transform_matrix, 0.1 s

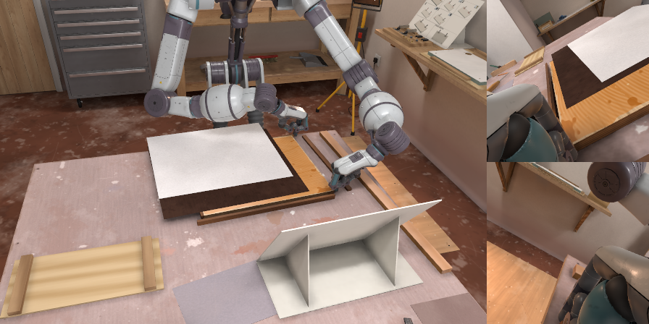R 362 154 782, -7 16 -98, 3 99 16, 0, tips 29 54 100, 26 58 153, 9 54 93. L 742 174 782, -6 -14 -99, -9 99 -13, 0, tips 30 -54 100, 26 -59 153, 9 -54 93. Base. Camera 1754 -424 1678, -79 20 -57, 24 97 2
right matrix: -0.997 0.027 -0.069 0.362 0.016 0.986 0.163 0.154 0.073 0.162 -0.984 0.782; gripper: 0.000; thumb: 0.029 0.054 0.100; index: 0.026 0.058 0.153; middle: 0.009 0.054 0.093
left matrix: -0.994 -0.092 -0.061 0.742 -0.083 0.987 -0.139 0.174 0.073 -0.133 -0.988 0.782; gripper: 0.000; thumb: 0.030 -0.054 0.100; index: 0.026 -0.059 0.153; middle: 0.009 -0.054 0.093
base: 0.000 0.000 0.000

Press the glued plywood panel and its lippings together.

right matrix: -0.997 0.026 -0.070 0.363 0.015 0.987 0.162 0.147 0.073 0.161 -0.984 0.782; thumb: 0.030 0.055 0.100; index: 0.027 0.053 0.151; middle: 0.008 0.054 0.092
left matrix: -0.994 -0.093 -0.061 0.741 -0.084 0.987 -0.140 0.167 0.073 -0.134 -0.988 0.782; thumb: 0.030 -0.055 0.100; index: 0.025 -0.064 0.154; middle: 0.009 -0.055 0.093
